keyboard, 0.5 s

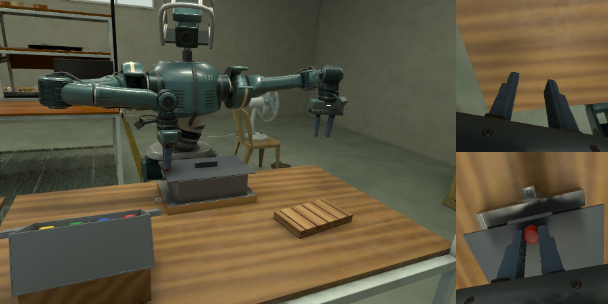R -179 362 923, 0 100 -1, -37 1 93, 17. L 358 267 1067, 0 100 1, -100 0 -3, 33. Base. Camera 492, 2 32 95, 100 -6 0

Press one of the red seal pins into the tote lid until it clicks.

R> f8 s1 x8
